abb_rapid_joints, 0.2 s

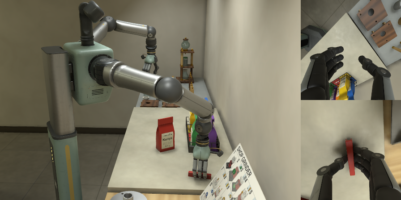R joints 92 74 -123 99 -62 -5 -113, 413 -486 22, -3 -3 -100, -68 -73 4, 13, tips 0 -16 145, 23 14 147, 0 15 146, -23 15 147. L joints 125 40 -139 78 -72 30 -43, 601 399 275, 0 0 -100, 96 27 0, 38, tips 0 29 145, 23 -27 146, 0 -27 147, -23 -27 147. Torso joints 738. Base. Camera -353 -1529 821, 42 85 -32, 90 -44 -1
T_ROB_R: MoveAbsJ [91.8,73.6,-122.7,99.0,-61.5,-5.0,-112.9], vmax, fine, tool0;
T_ROB_R: g_MoveTo 13.4;
T_ROB_R: Set_thumb [0.0,-16.4,144.7];
T_ROB_R: Set_index [23.0,14.1,146.7];
T_ROB_R: Set_middle [0.0,14.7,146.3];
T_ROB_R: Set_ring [-23.0,14.9,146.5];
T_ROB_L: MoveAbsJ [125.5,40.0,-138.7,78.1,-71.9,30.5,-43.1], vmax, fine, tool0;
T_ROB_L: g_MoveTo 38.0;
T_ROB_L: Set_thumb [0.0,29.0,144.8];
T_ROB_L: Set_index [23.0,-27.0,146.4];
T_ROB_L: Set_middle [0.0,-26.8,146.6];
T_ROB_L: Set_ring [-23.0,-26.9,146.5];
Set_torso [737.5];
Set_base [0.0,0.0,0.0];

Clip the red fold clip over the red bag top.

T_ROB_R: g_MoveTo 0.0;
T_ROB_R: Set_thumb [0.0,9.7,131.7];
T_ROB_R: Set_index [23.0,2.1,141.7];
T_ROB_R: Set_middle [0.0,2.7,141.4];
T_ROB_R: Set_ring [-23.0,1.9,141.5];
T_ROB_L: g_MoveTo 38.5;
T_ROB_L: Set_thumb [0.0,28.9,144.9];
T_ROB_L: Set_index [23.0,-27.1,146.4];
T_ROB_L: Set_middle [0.0,-26.5,146.4];
T_ROB_L: Set_ring [-23.0,-27.0,146.5];
